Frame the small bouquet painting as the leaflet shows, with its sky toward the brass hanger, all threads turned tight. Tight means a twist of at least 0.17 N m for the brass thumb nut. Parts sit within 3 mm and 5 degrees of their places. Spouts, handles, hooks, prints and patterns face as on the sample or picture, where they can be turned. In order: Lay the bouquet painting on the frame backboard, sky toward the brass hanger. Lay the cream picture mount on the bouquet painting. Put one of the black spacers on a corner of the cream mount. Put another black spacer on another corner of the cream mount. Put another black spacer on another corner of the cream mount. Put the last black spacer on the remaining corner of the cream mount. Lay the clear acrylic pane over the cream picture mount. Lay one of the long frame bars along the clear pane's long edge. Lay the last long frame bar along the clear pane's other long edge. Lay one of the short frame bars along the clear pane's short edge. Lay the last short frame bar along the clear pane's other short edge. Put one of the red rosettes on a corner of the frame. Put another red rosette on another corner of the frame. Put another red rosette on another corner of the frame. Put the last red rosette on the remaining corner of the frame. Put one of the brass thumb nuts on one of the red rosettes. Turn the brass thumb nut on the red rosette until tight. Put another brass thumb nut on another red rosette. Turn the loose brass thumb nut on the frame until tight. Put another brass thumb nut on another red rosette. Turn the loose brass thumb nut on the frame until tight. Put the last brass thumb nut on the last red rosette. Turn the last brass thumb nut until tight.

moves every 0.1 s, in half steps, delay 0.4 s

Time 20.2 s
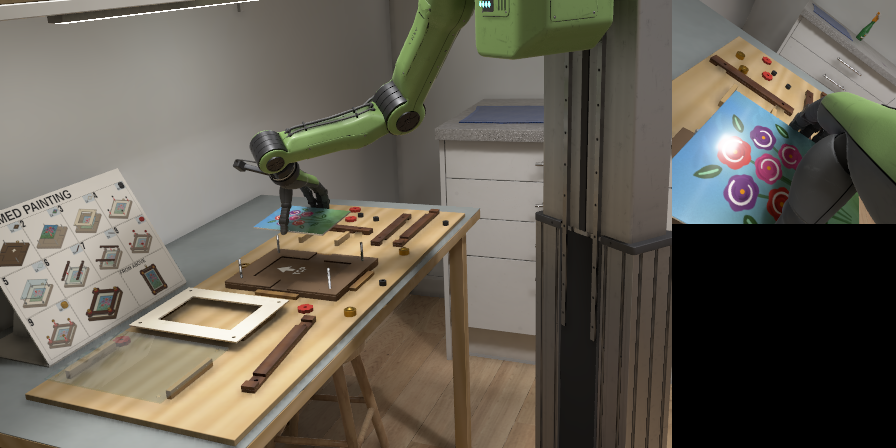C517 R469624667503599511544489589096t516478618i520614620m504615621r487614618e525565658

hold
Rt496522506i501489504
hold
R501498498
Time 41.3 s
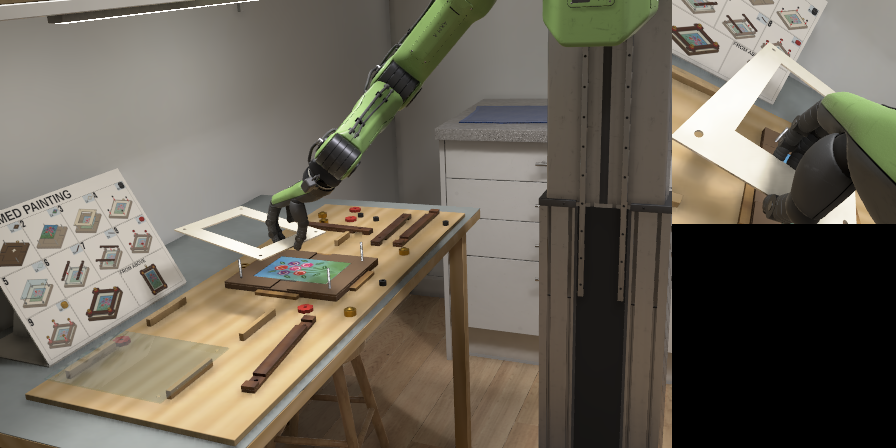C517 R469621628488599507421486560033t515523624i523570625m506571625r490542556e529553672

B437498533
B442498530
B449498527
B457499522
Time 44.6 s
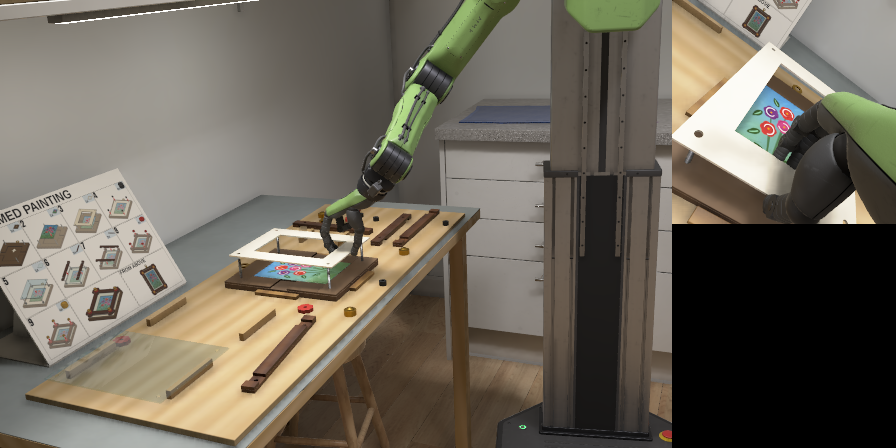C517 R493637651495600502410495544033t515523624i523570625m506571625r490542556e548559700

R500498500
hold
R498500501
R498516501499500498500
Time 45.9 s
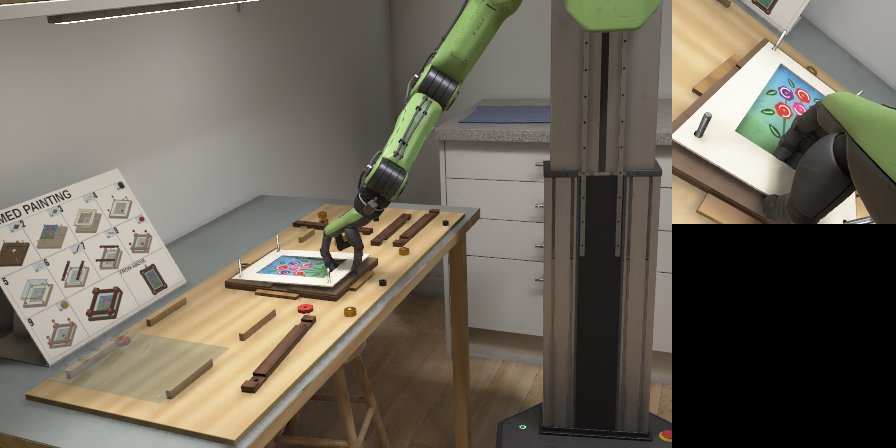C517 R493647652500600500410500544033t515523624i523570625m506571625r490542556e550562696

Rt500499500i500502500m500502500r500499500
Rt500498500i500503500m500503500r500499500
R501498502500500500500t500497500i500504500m500504500
Rt500493500i500507500m500507500r500500502
R500500500t500494500r500499505
Rr500499507
Rt500499500
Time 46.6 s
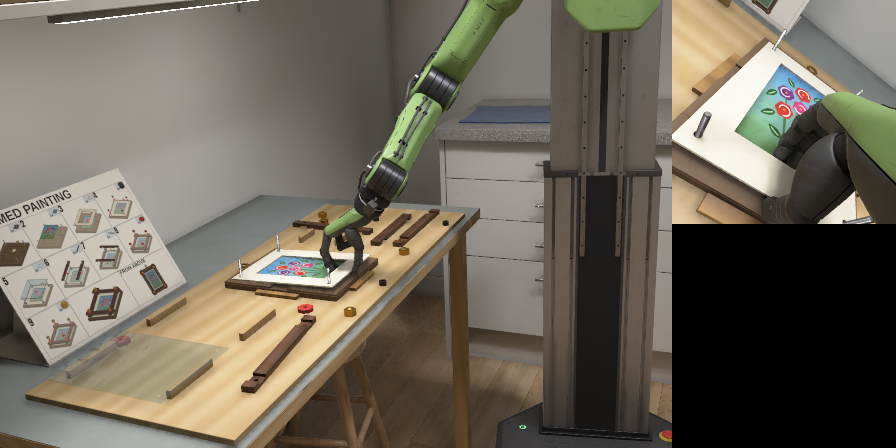C517 R493647652500600500410500544038t515520624i524573626m506573625r490542556e550562696

R502500499r500500505
R502492499501500502500
R502476499502500504500
R500458500502500505500r500500501
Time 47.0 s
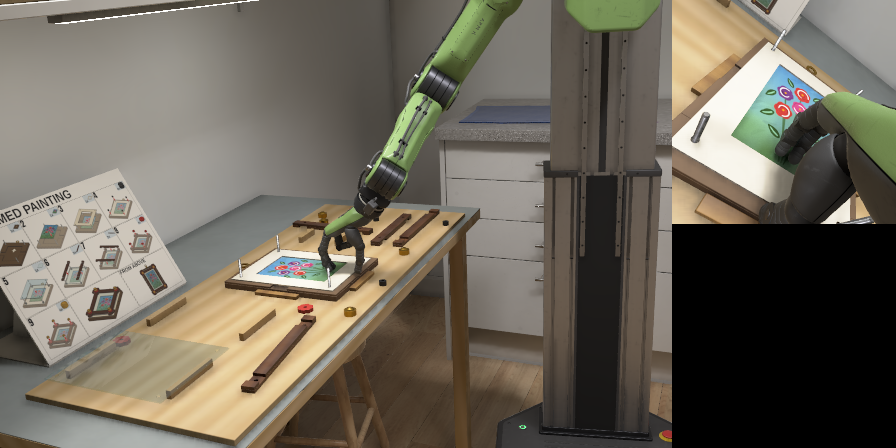C517 R493647652500600500410500544050t515514624i524579626m506579625r490540562e550562696

R499446498503498507500
R500446500503498507500
R502454499503500507500
R502468499
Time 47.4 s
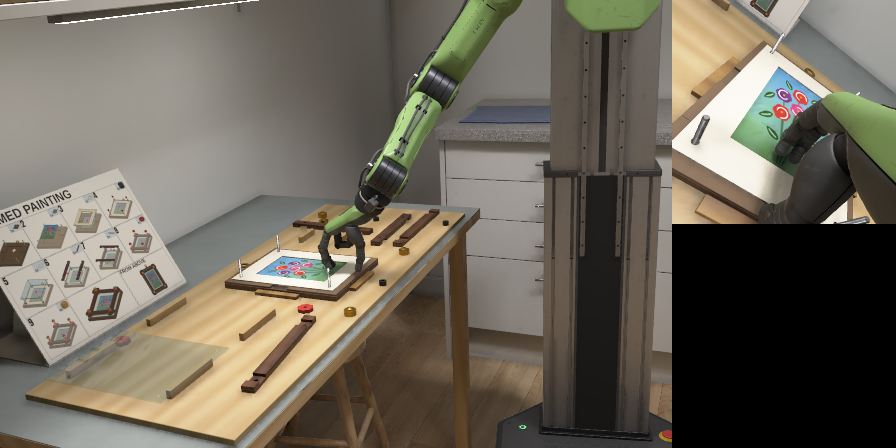C517 R493643652499600500410498544050t515514624i524579626m506580625r490541565e549561699

R502486499
hold
R500500500500498500500
hold
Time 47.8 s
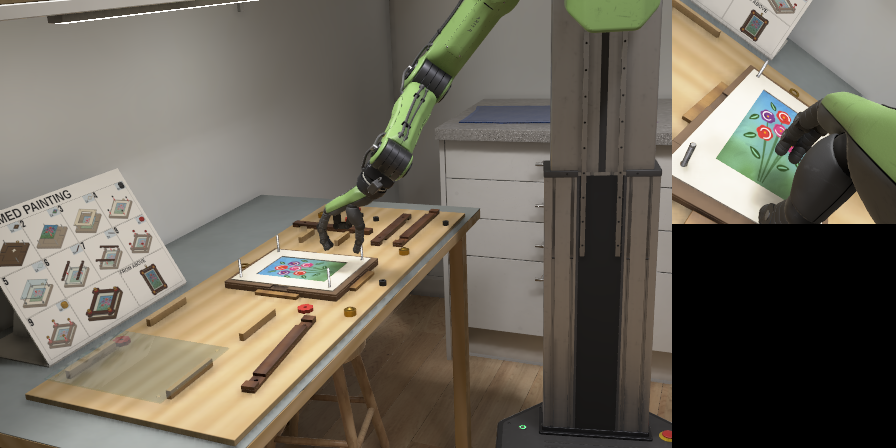C517 R493633652493600503410492543050t515514624i524579626m506580625r490541566e546557703

R500500500500500500500
hold
hold
R502502499
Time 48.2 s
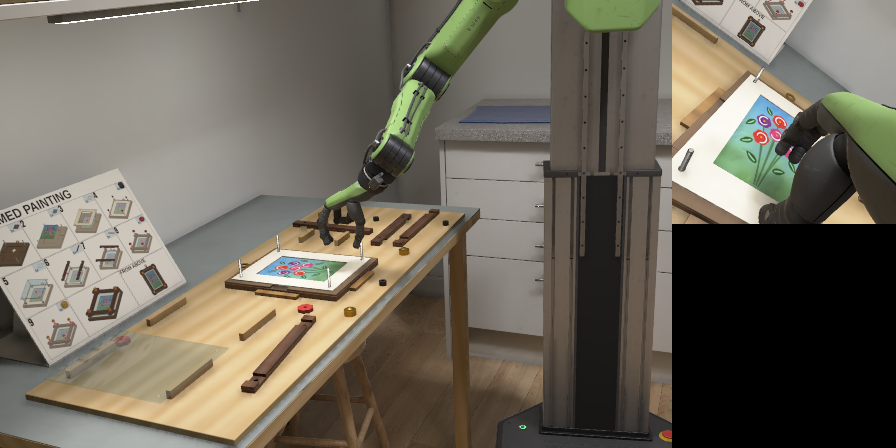C517 R493632652492600503410492542050t515514624i524579626m506580625r490541566e546557703

hold
hold
hold
Rt500499500i500501500m500499500
Rt500494501i498508501m499489495
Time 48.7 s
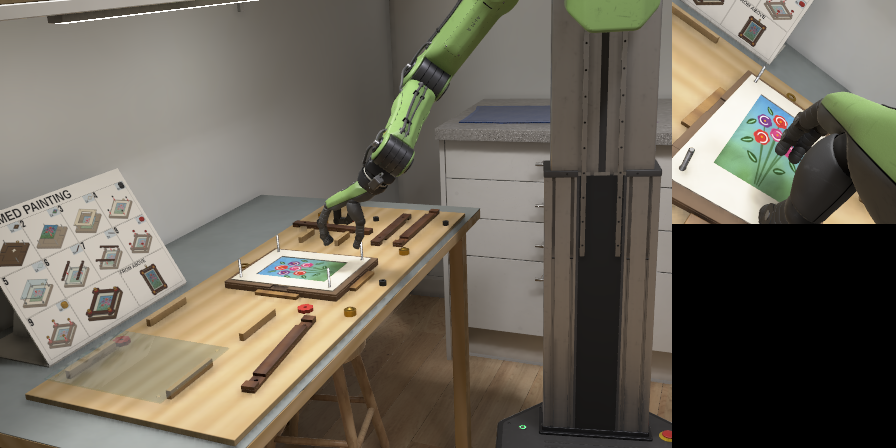C517 R493632652493600503410492543050t515514624i524579626m506580625r490541566e546557703

Rt500484501i495517501m499474480
Rt500478499i494521499m500468462
Rt500480498i494518497m501476458
Ri496510497m501489470
hold
Rm500500495
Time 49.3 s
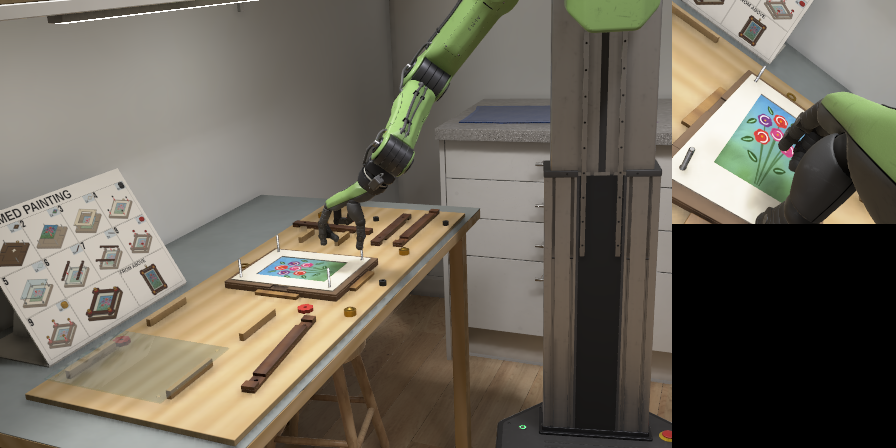C517 R493632652493600503410492543060t515500625i519595627m505554606r490541566e546557703

hold
hold
hold
R515500489503492497500t500510502i499488502
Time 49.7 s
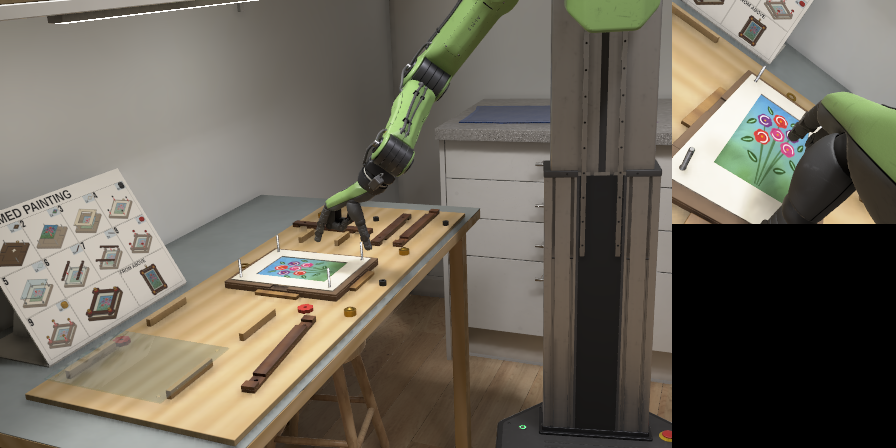C517 R493632652493600503410492543072t515488623i516605624m506544575r490541566e546557703

R528502475503484492500t500516501i499482498
R542502462503476488500t501515499i500484496
R552500453505470487500t500510495i500487487
R555500452505468487500t500509489i501489485
R553500453505468487500t500511484i501489488
R555500452503468488500t501510487i502490495
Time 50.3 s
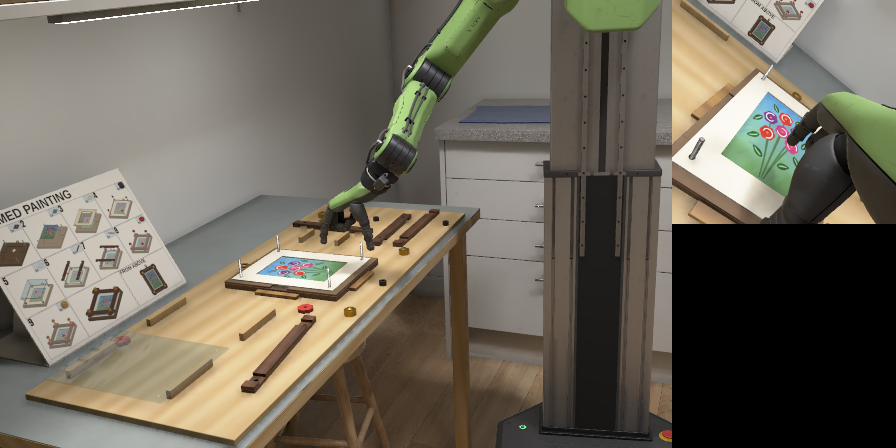C517 R497632648496600504407495535052t515500625i515590624m506544575r490541566e548559702

R555498452501468488500t501512492i501491499
R555498452501466488500t501510497i501495500
R555498452501466488500t500501499i500497499m500500499
R555498452500466491500t500502499i501495498m500500498r500500499
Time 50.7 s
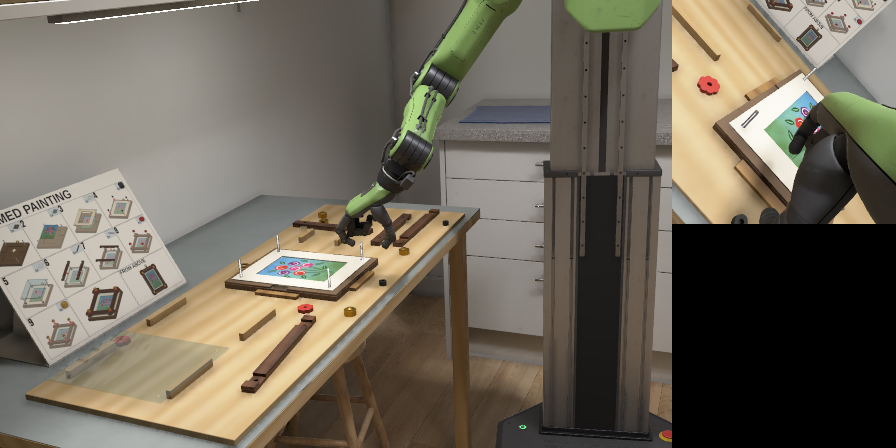C517 R509632638505600508401504512031t516514612i516576608m506544575r490541566e552563700

R555498452500466491500i500499500m500500499r500500501
R555498452499466492500
R555500452497466493500i500499500m500500501r500500501
R556500454495466493500t501505499i501494498m500500498r500500498
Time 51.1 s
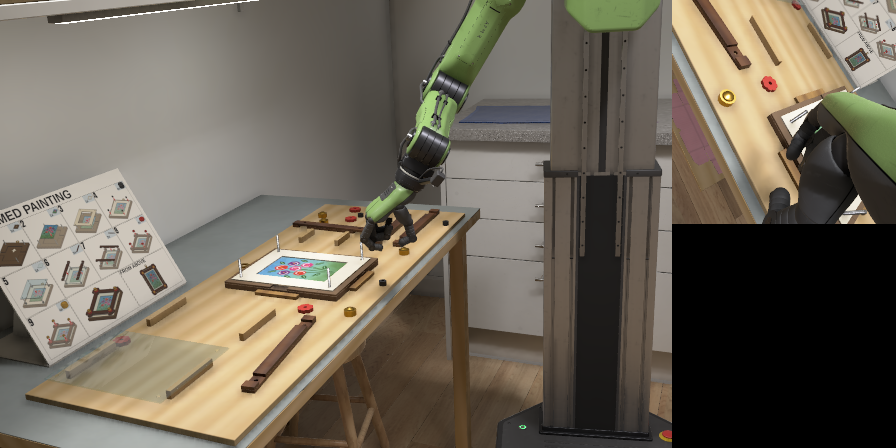C517 R520631628511599511402512487020t516522607i517569608m506544574r490541566e558567697

R556498454496464495500t500501500i500499499m500500501r500500499
R553498453496464495500t501501501i500502501
R553498453495466498500r500500501
R553498453493466499500
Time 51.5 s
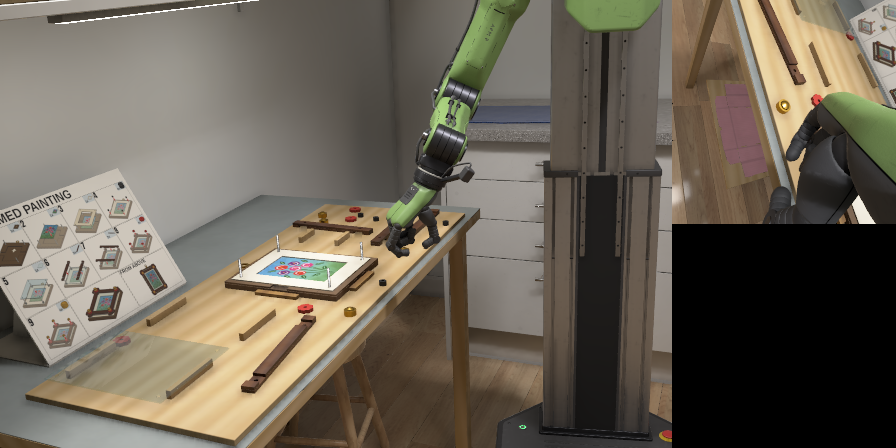C517 R532631618513598514409518462017t516524606i517567607m506544574r490540566e564570693

R555498452491466500500
R553498453492466501500
R554498454490466502500
R556498454490466502500
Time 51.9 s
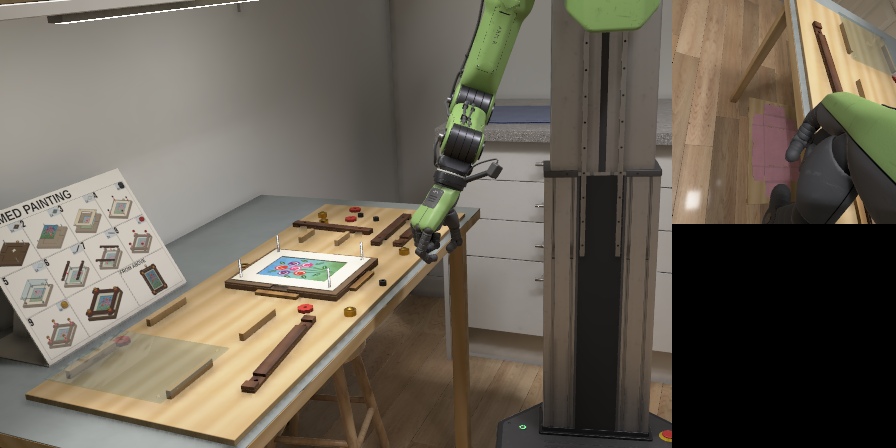C517 R543630608512598514423518439015t517525607i518567608m506544574r490540566e572574689

R554498454489468505500
R553496453489468505500
R551496456490470507500
R543494464490476507500
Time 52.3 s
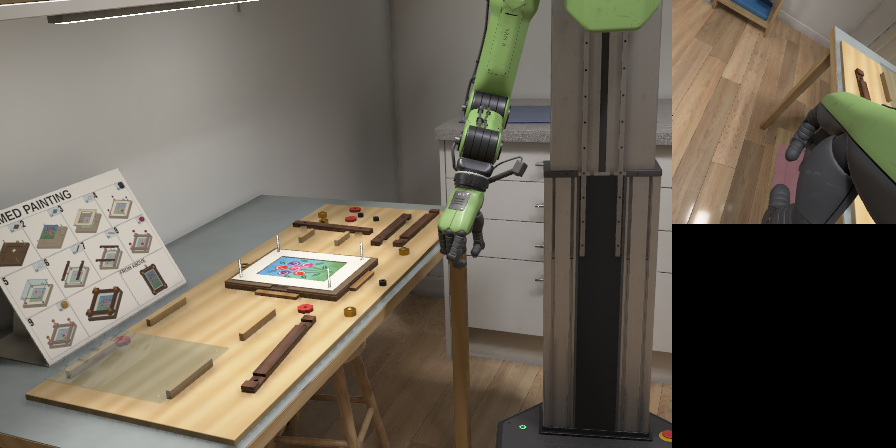C517 R555630598508599510441512420015t517525607i518568608m506544574r490541566e580576685

R532496473492482506500
R518498486
R507500495498498501500
hold
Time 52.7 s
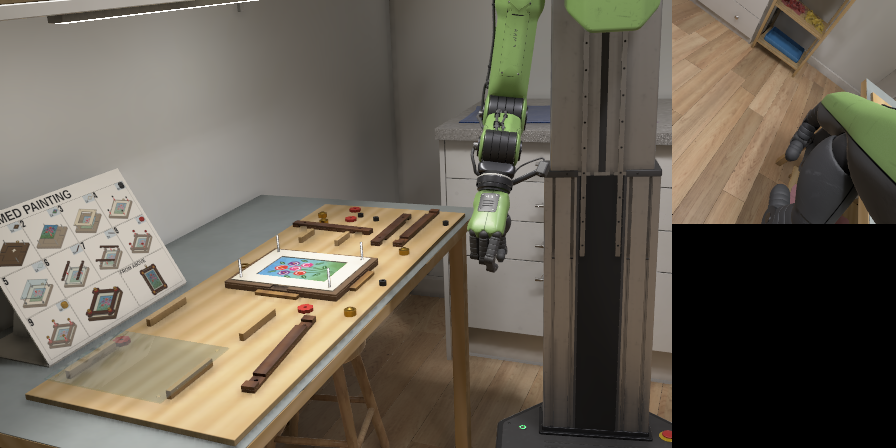C517 R565629588502600503461503408015t517525607i518568608m506544574r490541566e588578681

R500500500500500500500
hold
B501500494
B502500483
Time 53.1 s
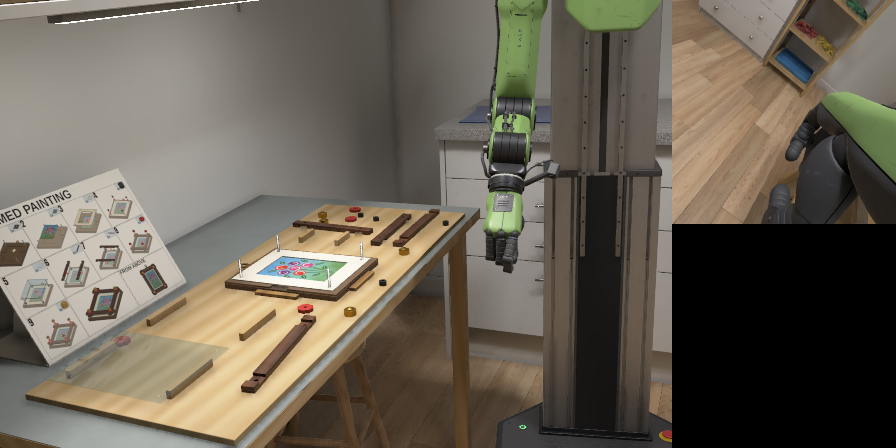C517 R568629585500600500467500406015t517525607i518568608m506544574r490541566e590578680

B504500469
B506500458
R498500501 B508500448
B509500439
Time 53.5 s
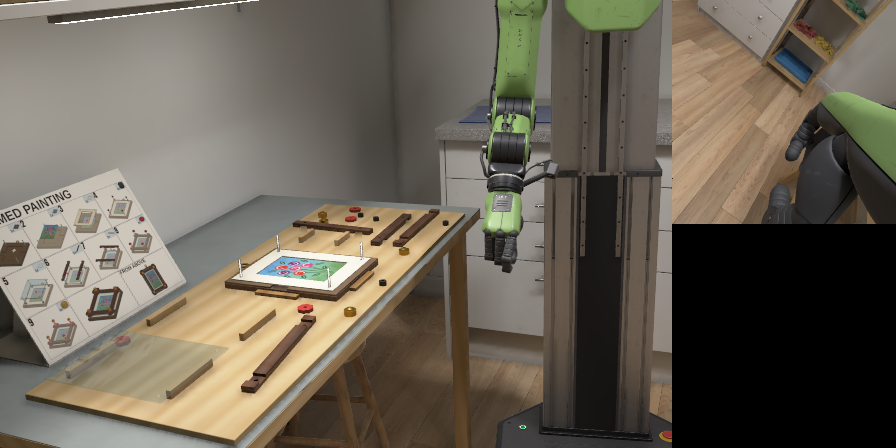C517 R566628586500600500465500406015t518525607i518568608m506544574r490541566e590578681

B510499431
B511499427
R500500503 B512499424
B512499423
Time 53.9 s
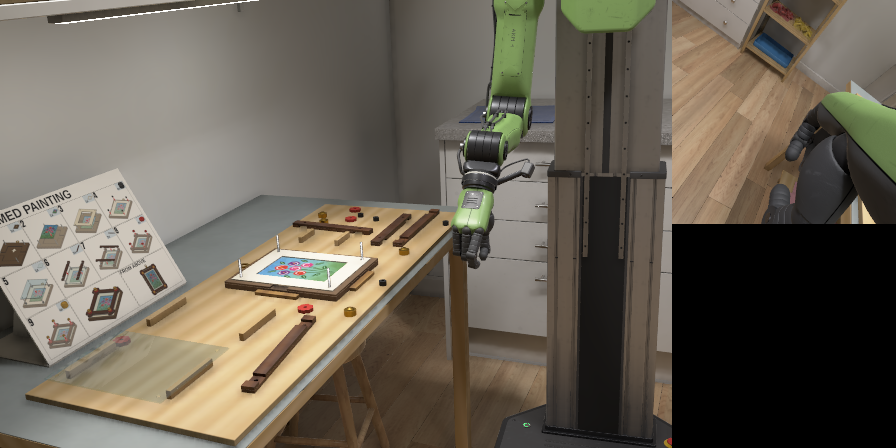C517 R550629596500600500451500413015t518525607i518568608m506544574r490541566e588578686

B511499424
B511499428
B510499433
B509499439
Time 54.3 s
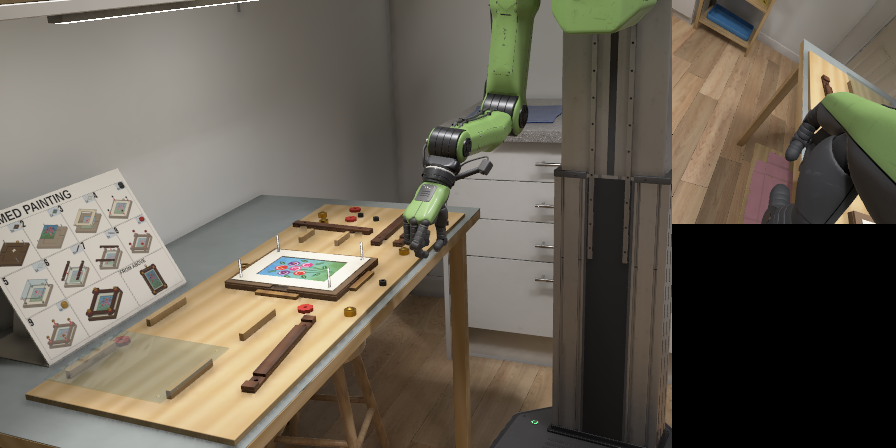C517 R530629615500600500433500426015t518525607i518568608m506544574r490541566e587578694

B507500448
R501498498 B506500459
B505500470
B503500482
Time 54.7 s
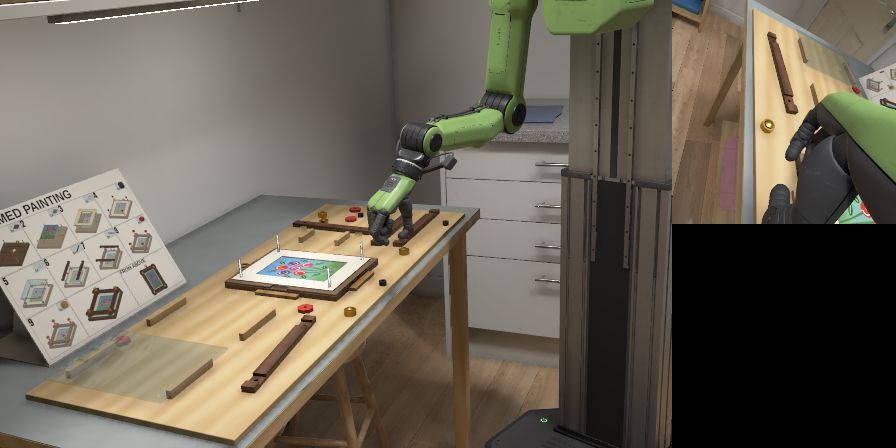C517 R516629635500600500419500442015t518525607i518568608m506544574r490541566e588578701

hold
R499500497
hold
R500500500
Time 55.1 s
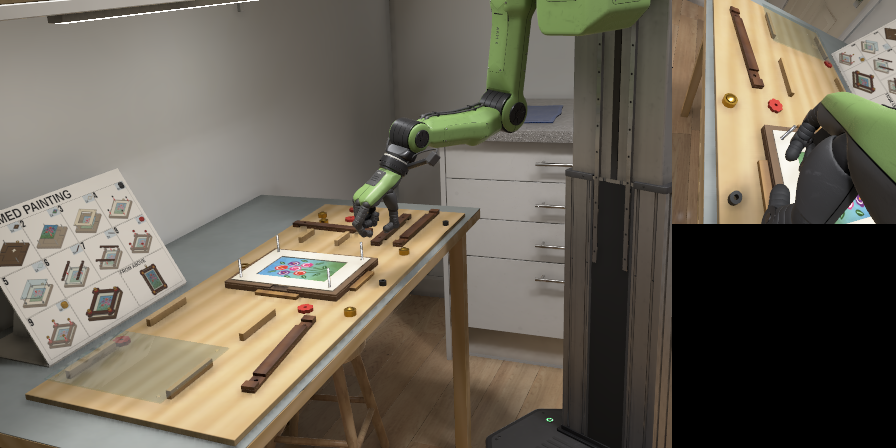C517 R511628646500600500414500450015t518525607i518568608m506544574r490541566e589578704

hold
hold
R500518496500498500500
R503540490
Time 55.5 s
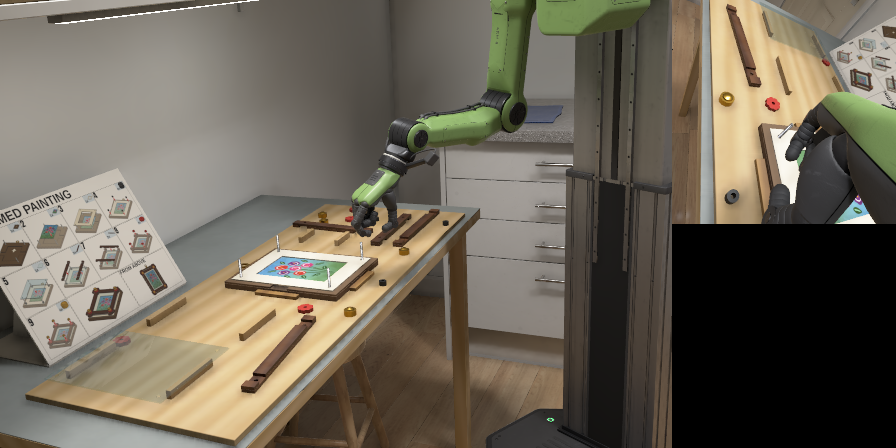C517 R511628645500600500414500450015t518525607i518568608m506544574r490541566e589578704

R503562490500498500500
R503574495500498500500
R503568499500498500500
R502552501
R502528501
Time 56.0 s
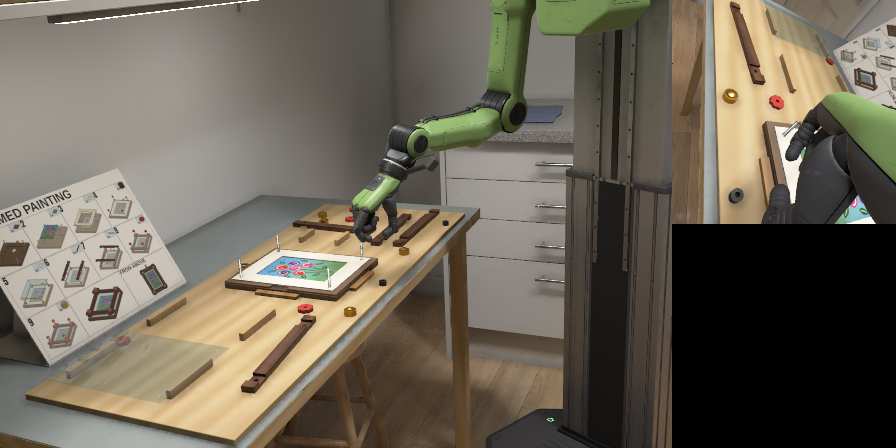C517 R511634644500600500414500448015t518525607i518568608m506544574r490541566e588578702

hold
hold
hold
R502518492500498500500
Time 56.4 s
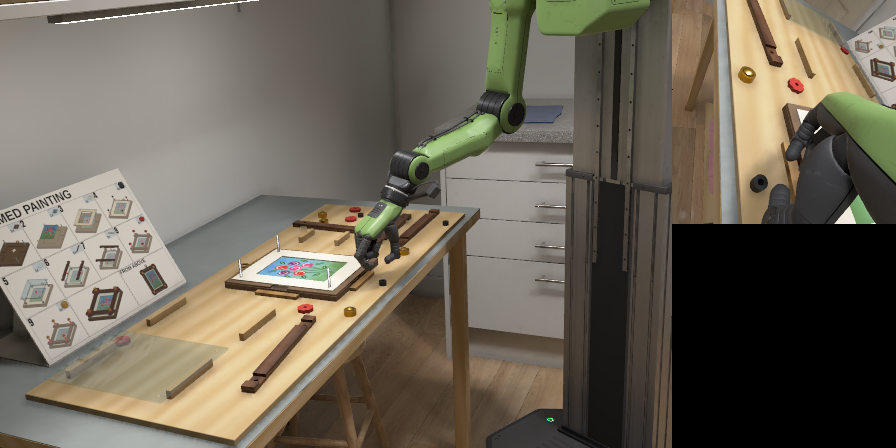C517 R511647644500600500415500447015t518525607i518568608m506544574r490541566e587578700

R504538487500496500500
R504540491
R502530496
R500516500
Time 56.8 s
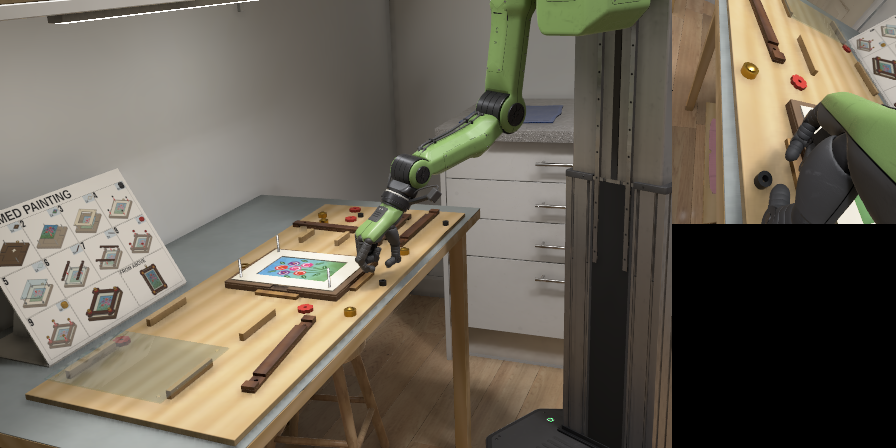C517 R512649643500600500415500447015t517525607i518568608m506544574r490541566e587578699

hold
hold
hold
hold
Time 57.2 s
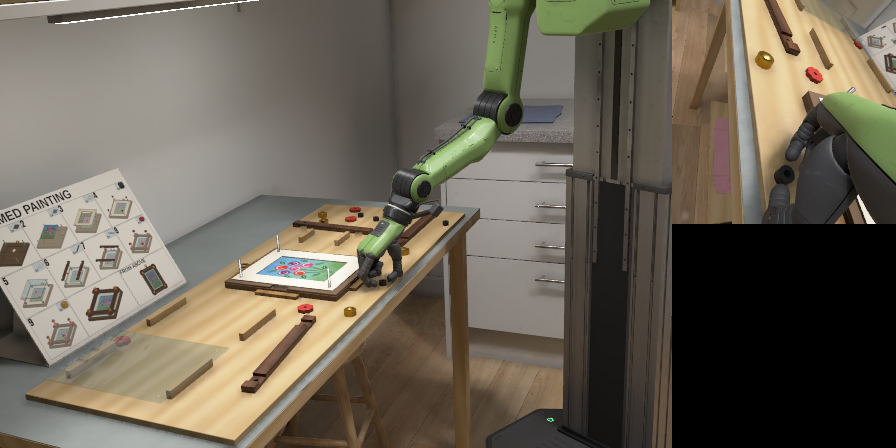C517 R512656642500600500416500446015t518525607i518568608m506544574r490541566e585577697

R500502500
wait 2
Rt500505500i500496500
Ri500495500
hold
Ri500495500
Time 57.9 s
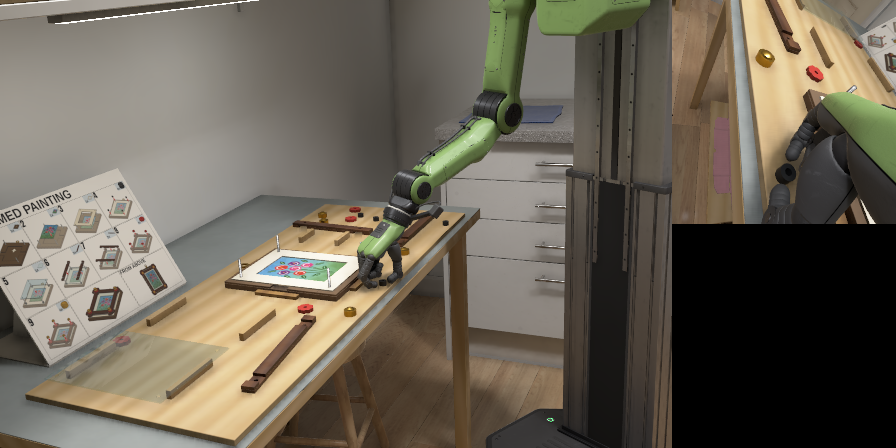C517 R512656642500600500416500446015t517525607i518568608m506544574r490541566e585577697

Rt500502499i501495500
Rt500502500
Rt500503500i501495500
Rt500499500i500499500
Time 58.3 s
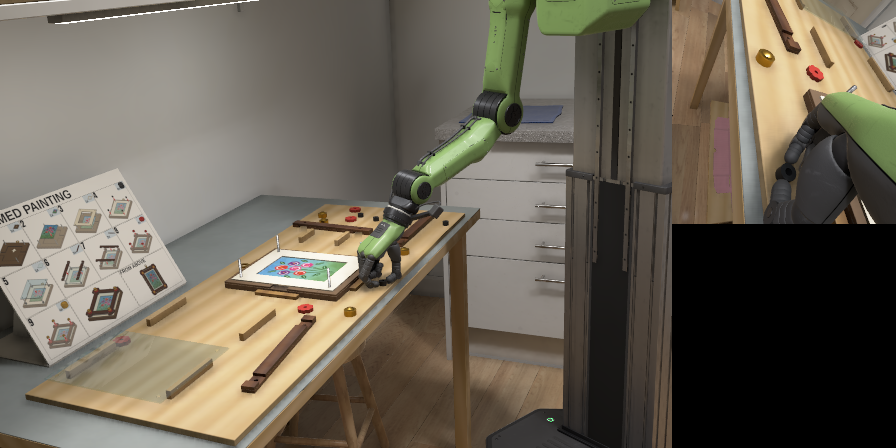C517 R512656642500600500416500446008t518530607i518563608m506544574r490541566e585577697

Rt500501499i500498499m500500498r500500499
Rt500503498i500497498m500500497r500500497
R500498500t501505498m500500497
R500478500i501496499m500500497r500500497
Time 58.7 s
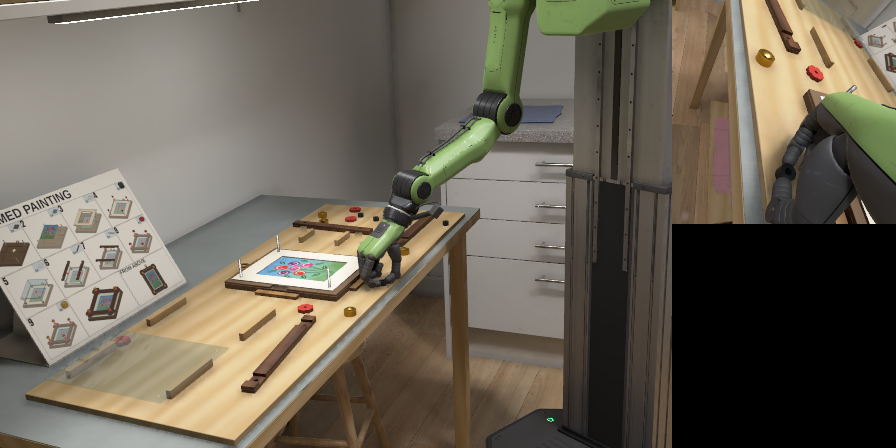C517 R512656642500600500416500446005t517532607i519559608m506544574r490541566e585577697

R495458497m500500497r500500497
R478444491m500500497
R455436482500504500500m500500497r500500497
R432434475500506500500
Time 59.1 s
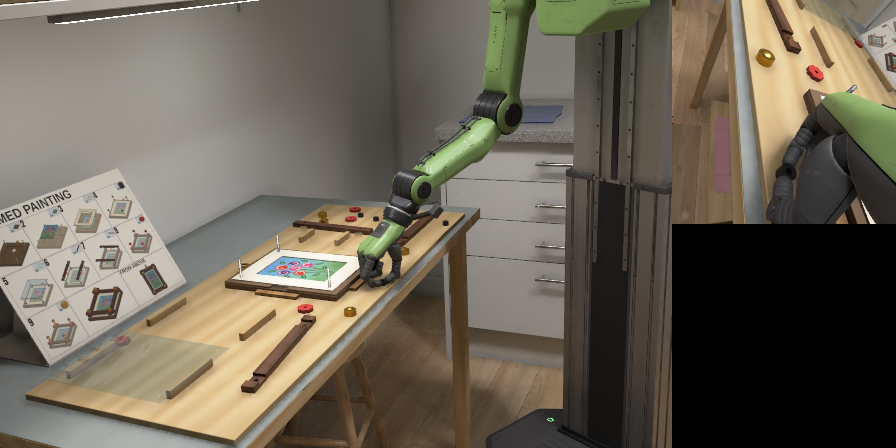C517 R512654642500600500416500446004t518533606i518559607m506544571r490541563e586578697

R420442472500506500500m500500497r500501498
R413458468500508500500
R414478471500508500500
R436502480500506500500m500501499r500501499
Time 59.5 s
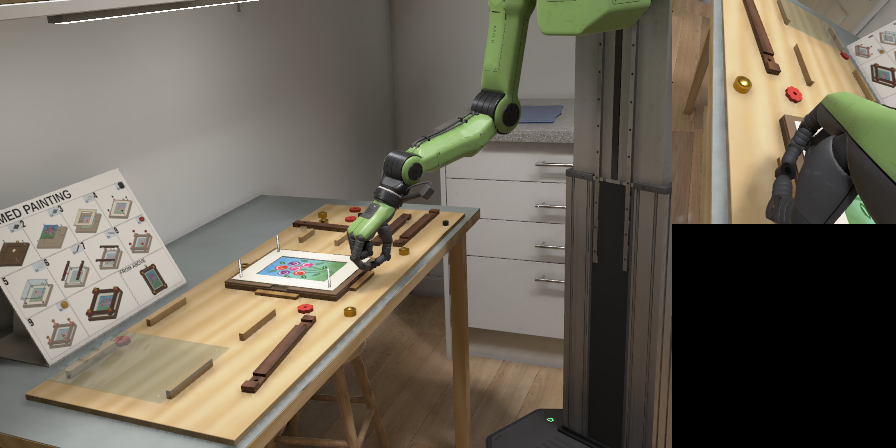C517 R503641639500600500415500448003t518533606i519559608m506544567r490541559e581577696

R462516490
R486514497
hold
hold
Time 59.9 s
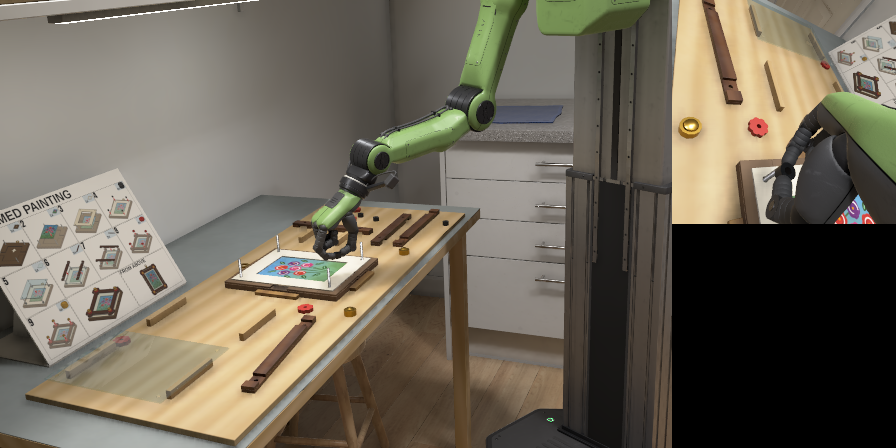C517 R486636633500600500412500453003t518533606i519559608m506544565r490542558e565572687

hold
R500506500
R498514499
R498516499
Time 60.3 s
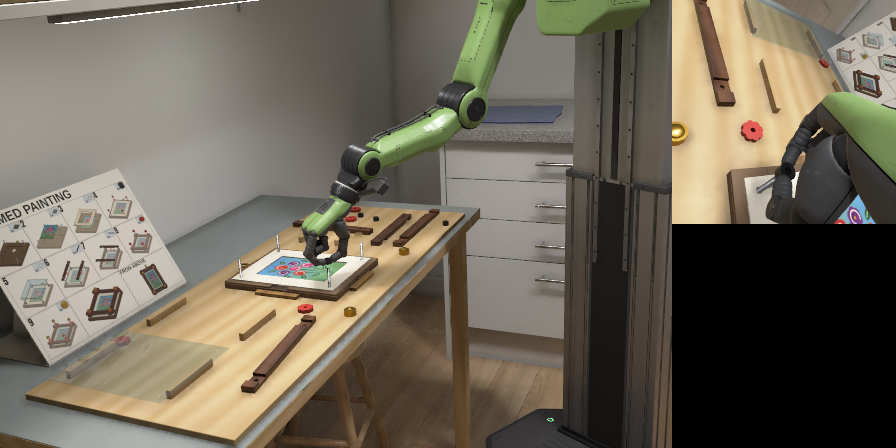C517 R485638633500600500412500453004t518533606i519559608m506545565r490542558e563570686

R500512500
hold
R500502500
hold
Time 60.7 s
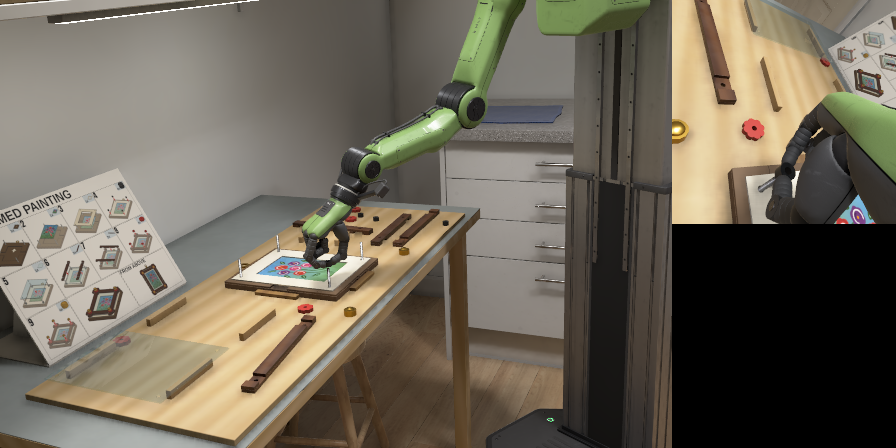C517 R484640633500600500412500453004t518533606i519559608m506545565r490542558e563570685

hold
R500514500
R500530500
R500534500
R500532500
R500528500
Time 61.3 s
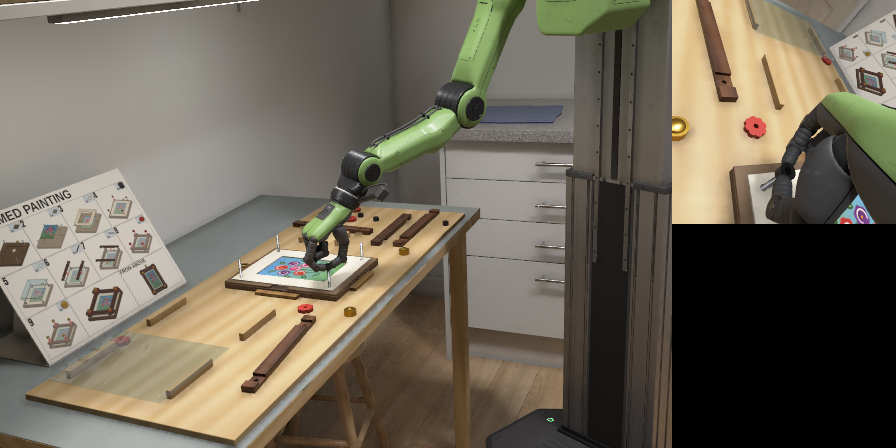C517 R484641633500600500412500453004t518533606i519559608m506545565r490542558e562570685

R500520500
R500510500
hold
hold
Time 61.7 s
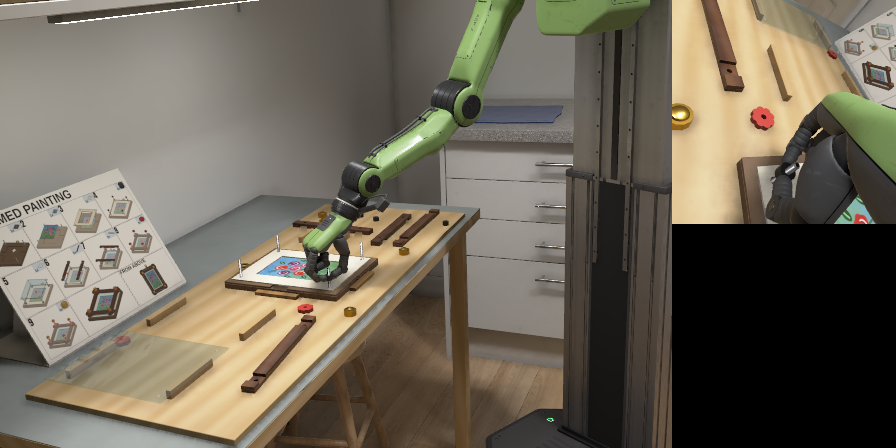C517 R484649633500600500412500453004t518533606i519559608m506545565r490542558e559568682

hold
Rt500501500i500498499
Rt500499500i500499500
Rt500498500i500502500
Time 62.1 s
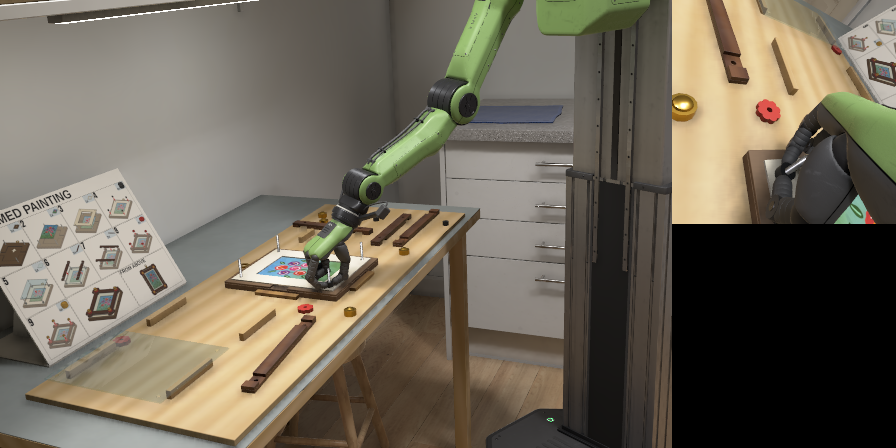C517 R484651633500600500412500453004t518533606i519559608m506545565r490542558e558567681

Rt500497500i500503500
Rt500496501i500504499
Rt499493500i499508500m500499502r500499502
Rt500496500m500499505r500499505
Rt500498499i499504500m500500506r500498506
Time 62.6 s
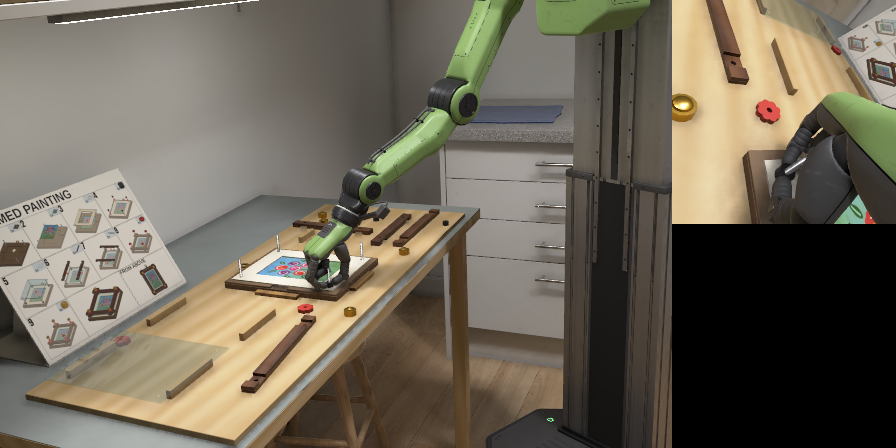C517 R484651633500600500412500453006t518532606i519560608m506545565r490542558e558567681

Rm500500506r500499505
Rm500500505r500499504
R500492500t499500500
R500476500
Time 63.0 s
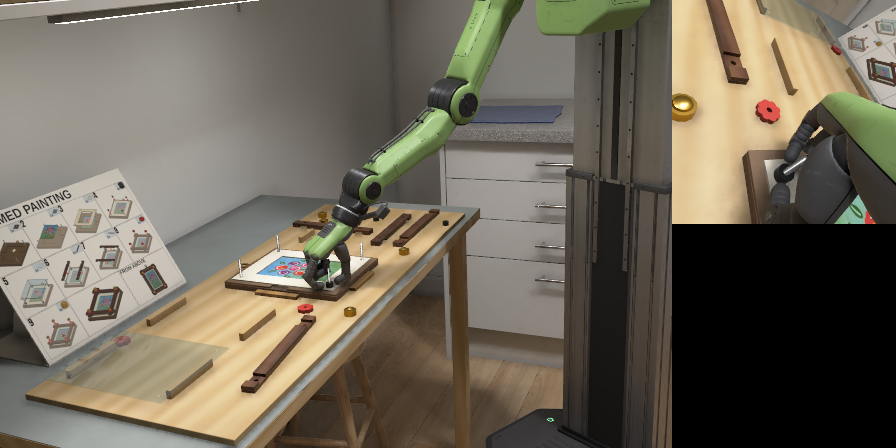C517 R484651633500600500412500453015t518525607i518568608m506544568r490541561e558567681

R500460500
R501446498
R502446514500504500500
R503458544502508501500
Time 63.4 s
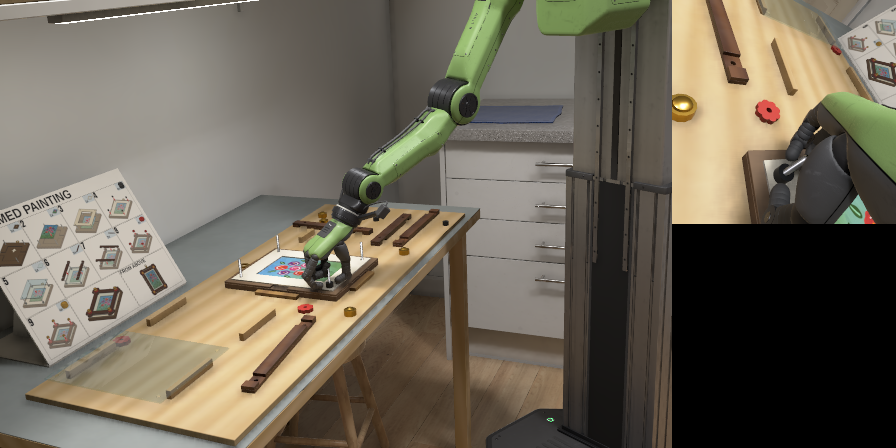C517 R484649633500600500412500453015t517526606i518568608m506544574r490540566e559568682

R507476572502512501500
R511486592504516502500
R516490599503516504500
R518490600503516504500
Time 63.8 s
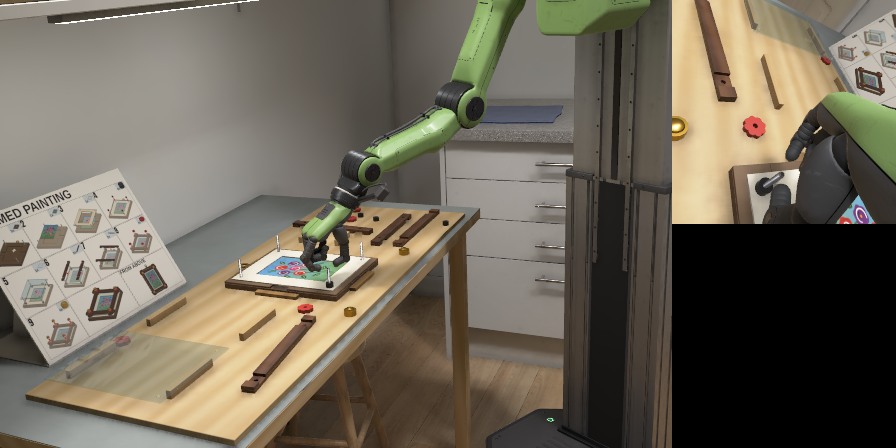C517 R484639635500600500411500455015t517526606i518568608m506544574r490540566e564571689

R522488600503514504500
R522488600505512504500
R522492600505512504500
R521496602504510506500
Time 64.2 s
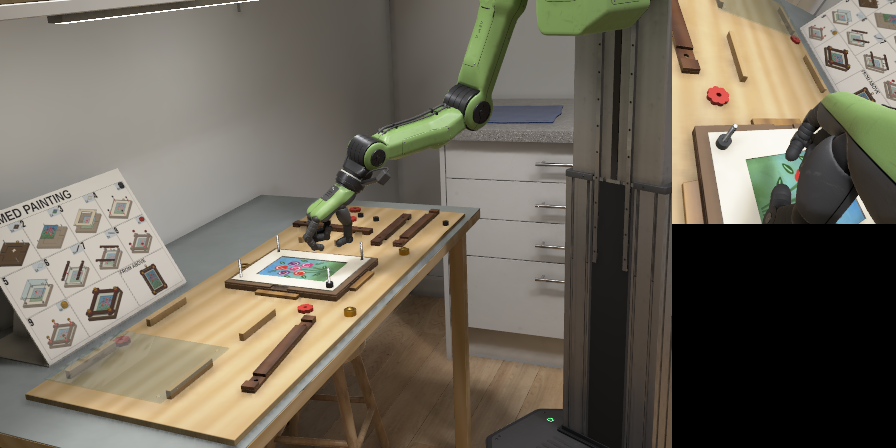C517 R487635655498600502406499465015t517526606i518568608m506544574r490540566e571574706

R524496601504508506500
R524496601504508506500
R524498601
R524500601503504504500
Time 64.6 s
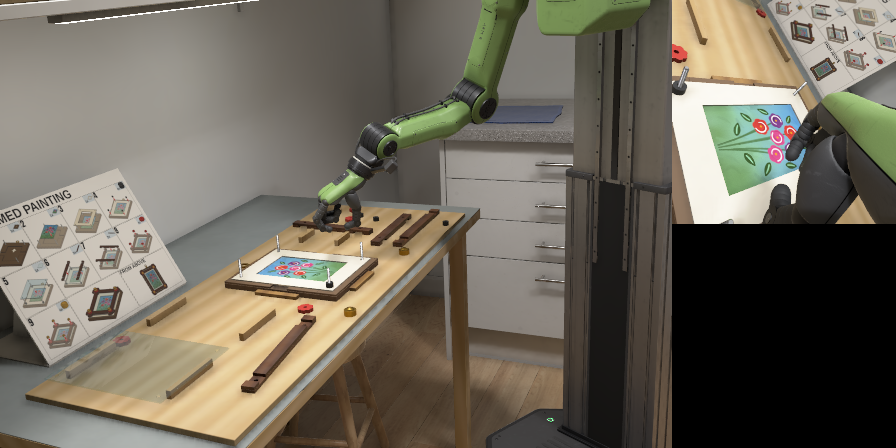C517 R492633677495600505404496474015t517526606i518568608m506544574r490540566e577572726

R525502599501502503500
R525502599
R526504602500498500500
R529506601499494497500
